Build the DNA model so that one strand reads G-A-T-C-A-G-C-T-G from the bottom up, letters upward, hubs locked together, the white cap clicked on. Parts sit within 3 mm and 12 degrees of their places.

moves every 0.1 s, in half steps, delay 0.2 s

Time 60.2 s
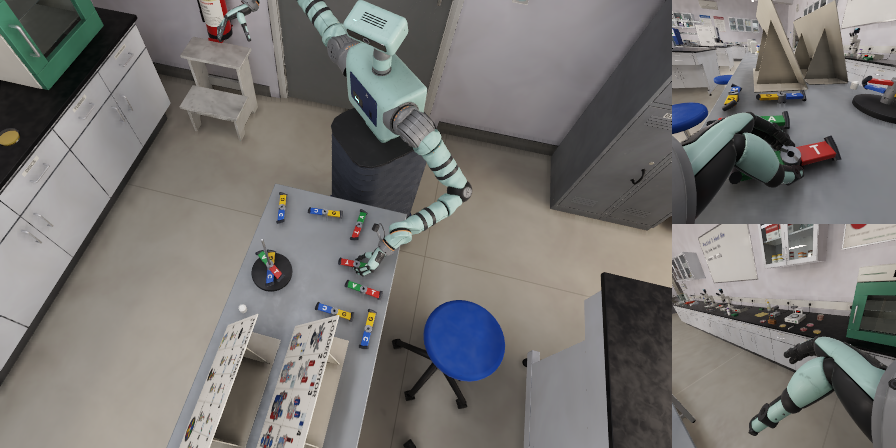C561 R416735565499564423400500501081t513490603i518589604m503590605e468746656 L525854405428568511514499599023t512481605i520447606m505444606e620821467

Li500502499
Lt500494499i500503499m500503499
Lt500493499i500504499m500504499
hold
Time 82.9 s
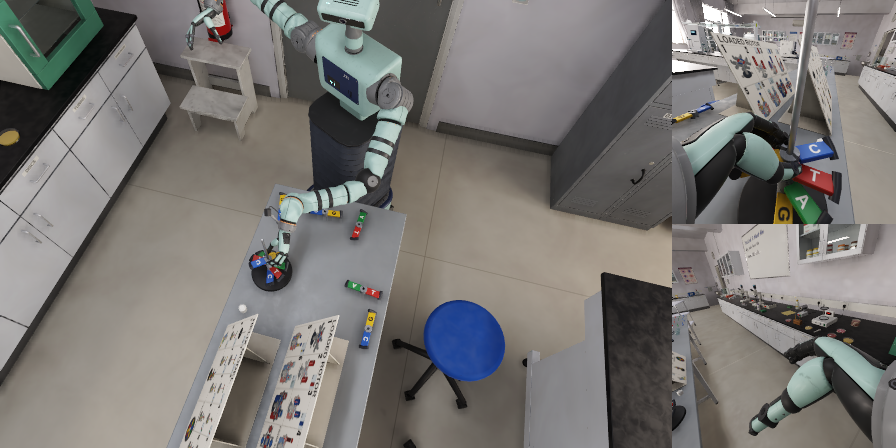C561 R392735557520564426404500474081t513490603i518589604m503590605e418746659 L446828400432565465455501589019t513476605i520445605m505444605e534806467

Lt500492498i500504499m500505499
Lt500497500i500501500m500502500
L502496501t500501500i500499500m500499500
Lt500501500i500499500m500499500
Lt500502500i500498500m500498500
Lt500502500i500498500m500498500
Lt500507500i500494500m500494500
Lt500508499i500493500m500493499
Lm500495499
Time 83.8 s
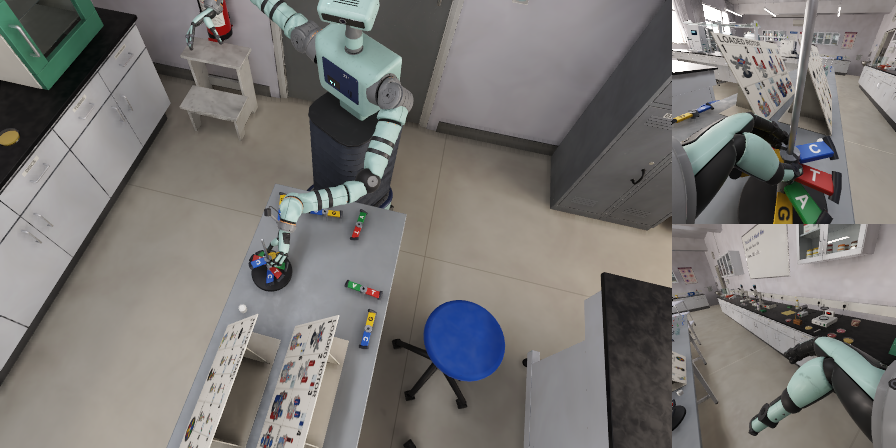C561 R392735557520564426404500474081t513490603i518589604m503590605e418746659 L446828400432565466455501589024t513479605i520443605m505441606e534806467

Lt500503500m500498500
hold
hold
Ri501500500m501500500
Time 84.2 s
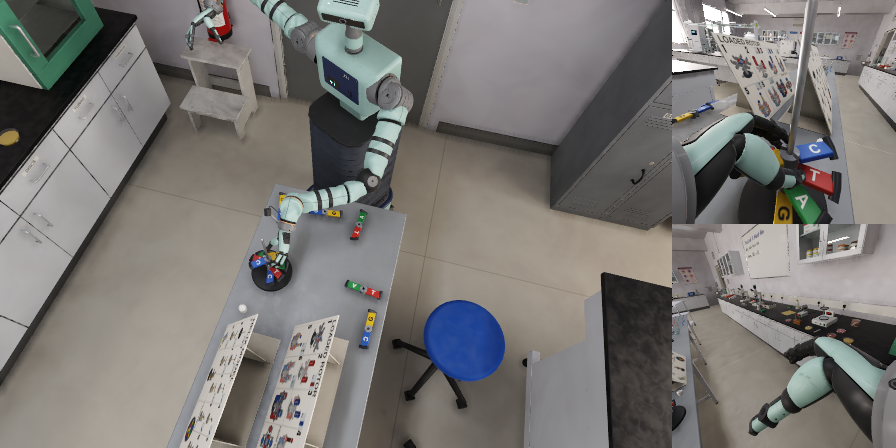C561 R392735557520564426404500474081t513490603i518589604m503590605e418746659 L446828400432565466455501589038t512486605i520436605m505435605e534806467

Ri502500500
Rm502500500
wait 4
R508510498500496500500t500502501i500494501m500497500 L512488505
R515524494500492500500t500508501i500489501m500492500 L522478511
R522540488502486501500t500512501i500486501m500488500 L528474513
R526556483502480501500t500512501i500488500m500488500 L533468516
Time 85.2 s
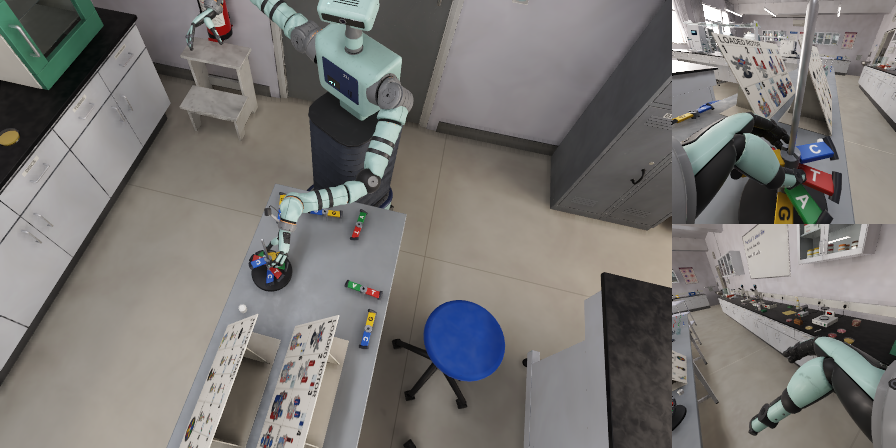C561 R393737557521564426404500473081t513490603i520588605m505589605e418747659 L447828400432565466455501589038t512486605i520436605m505435605e535806467

R533570477502474499500i500489500m500488500 L540462518500502500500
R538578471502468501500t500506499i500489500m500488500 L545456523500504500500e547502490
R537576467502464501500t500503498i500495500m500489500 L553450536500510500500e559500488
R537572467502464501500t500507499i500496500m500495500 L560444546501516498500e570500490
